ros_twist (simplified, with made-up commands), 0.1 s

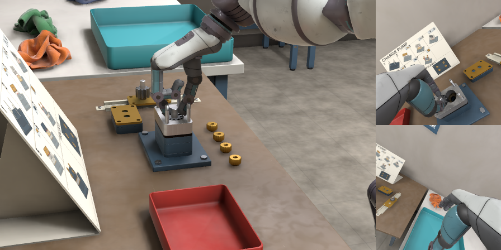R 545 -429 445, 0 0 -100, 100 0 0, 119, tips 21 -14 152, 30 130 154, 6 130 155. L 706 178 109, 3 0 -100, -99 -12 -3, 4, tips 22 -40 153, 24 -74 155, 9 -54 93. Camera 837 1342 585, -12 -91 -40, -99 13 1

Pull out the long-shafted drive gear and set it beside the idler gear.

right_twist: {linear: {x: 0.000, y: 0.000, z: 0.000}, angular: {x: 0.00, y: 0.00, z: 0.00}}
right_gripper: {position: 0.119}
right_thumb: {thumb_x: 0.000, thumb_y: 0.000, thumb_z: 0.000}
right_index: {index_x: 0.000, index_y: 0.000, index_z: 0.000}
right_middle: {middle_x: 0.000, middle_y: 0.000, middle_z: 0.000}
left_twist: {linear: {x: 0.000, y: -0.001, z: 0.000}, angular: {x: 0.00, y: 0.00, z: 0.00}}
left_gripper: {position: 0.000}
left_thumb: {thumb_x: 0.000, thumb_y: 0.044, thumb_z: 0.001}
left_index: {index_x: 0.002, index_y: 0.015, index_z: 0.001}
left_middle: {middle_x: 0.000, middle_y: 0.000, middle_z: 0.000}
